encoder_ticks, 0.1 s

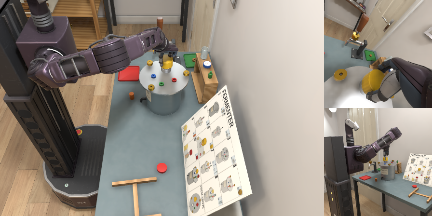R joints 123 22 -122 105 -85 33 -146, 494 45 977, 1 0 -100, 65 76 1, 50, tips 13 6 104, 20 69 105, 5 69 105, -9 36 47, -18 35 42. Torso joints 585. Base. Camera 453 -858 1722, 2 65 -76, 100 -2 1
3447,2300,662,3245,1082,2426,382,50,13,6,104,20,69,105,5,69,105,-9,36,47,-18,35,42,585,0,0,2048

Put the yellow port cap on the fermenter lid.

3442,2300,656,3248,1069,2419,392,35,13,23,103,19,61,105,5,60,103,-9,36,47,-18,35,42,585,0,0,2048
